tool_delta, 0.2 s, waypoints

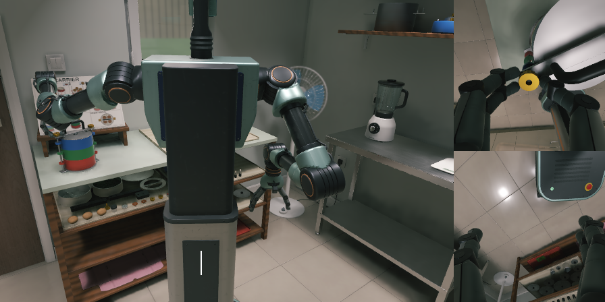R 190 671 1064, 0 100 0, -100 0 -6, 126, tips 0 -75 146, 12 74 147, -12 74 147. L -746 471 1312, 0 100 0, 91 0 42, 25, tips 0 22 145, 12 -21 146, -12 -21 147. Base. Camera 1465, 1 38 93, 100 -3 0

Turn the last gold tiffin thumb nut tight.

R500500500500500500500i500500500m500500500 L499501500500500500499t500498500i500502500m500502500 B500500500
